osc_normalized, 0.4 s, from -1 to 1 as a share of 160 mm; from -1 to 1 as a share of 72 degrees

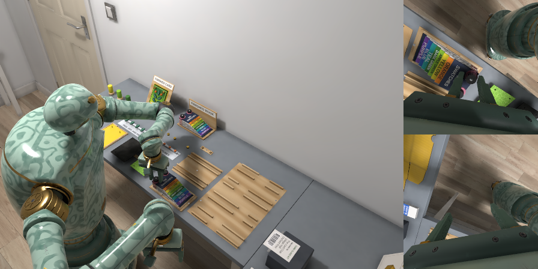R 454 -304 159, 0 -1 -100, -100 -1 0, 88. L 367 86 61, 1 0 -100, -95 31 -1, 32. Base. Camera 580 -791 1096, -2 74 -67, 100 3 0

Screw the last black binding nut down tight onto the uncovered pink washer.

[0.000, 0.000, 0.000, 0.000, 0.000, 0.000, -0.59, -0.003, 0.000, -0.001, -0.001, 0.000, 0.220, 0.43, 0.000, 0.000, 0.000]
